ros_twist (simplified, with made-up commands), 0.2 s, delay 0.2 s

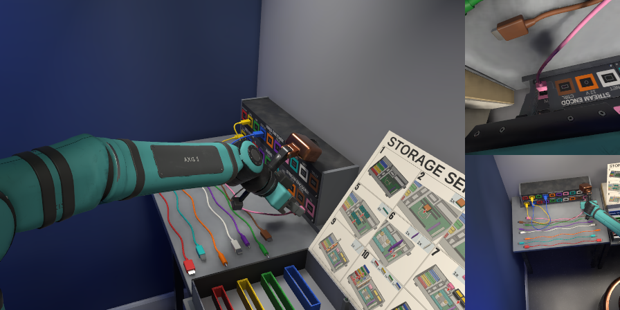R 711 -349 59, 43 -56 -71, 80 60 0, 19. Camera -97 -401 641, 85 23 -48, 27 -96 2

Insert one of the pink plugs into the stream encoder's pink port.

twist: {linear: {x: 0.005, y: -0.005, z: 0.001}, angular: {x: 0.00, y: 0.00, z: 0.00}}
gripper: {position: 0.001}
